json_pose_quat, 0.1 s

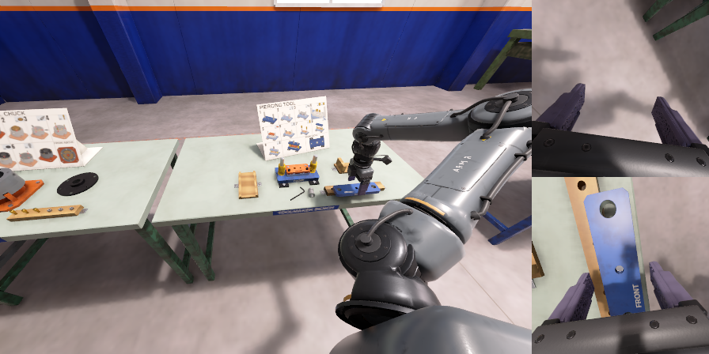R -38 -712 950, -16 -7 -98, -40 92 0, 78. L 503 96 744, 23 -25 -94, -36 -92 16, 94. Base. Head -73 43. Camera 184 -79 1505, 21 -70 -68, -96 -29 0
{"right": {"position": [-0.038, -0.712, 0.950], "rotation": [0.087, 0.203, -0.975, 0.018], "gripper": 0.078}, "left": {"position": [0.503, 0.096, 0.744], "rotation": [0.105, 0.970, -0.170, 0.136], "gripper": 0.094}, "base": [0.000, 0.000, 0.000], "head": [-1.278, 0.752]}

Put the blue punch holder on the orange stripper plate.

{"right": {"position": [-0.041, -0.714, 0.927], "rotation": [0.087, 0.203, -0.975, 0.019]}, "head": [-1.276, 0.752]}
